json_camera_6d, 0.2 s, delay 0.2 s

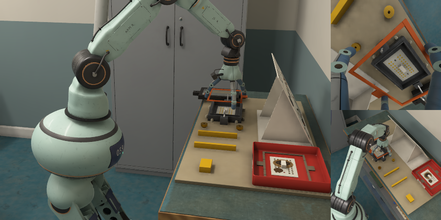R 259 -44 1641, -1 93 36, -12 -36 93, 142, tips 0 -78 147, 80 43 141, -79 42 141. Base. Camera 617, 1 -94 -33
{"arm": {"position": [0.259, -0.044, 1.641], "rotation": [-0.993, 0.034, -0.114, -0.118, -0.361, 0.925], "gripper": 0.142, "thumb": [0.000, -0.078, 0.147], "index": [0.080, 0.043, 0.141], "middle": [-0.079, 0.042, 0.141]}, "base": [0.000, 0.000, 0.000]}

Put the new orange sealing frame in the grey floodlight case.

{"arm": {"position": [0.269, -0.013, 1.693], "rotation": [-0.993, 0.039, -0.112, -0.119, -0.370, 0.921], "gripper": 0.141, "thumb": [0.000, -0.078, 0.147], "index": [0.070, 0.040, 0.145], "middle": [-0.069, 0.040, 0.145]}, "base": [0.000, 0.000, 0.000]}
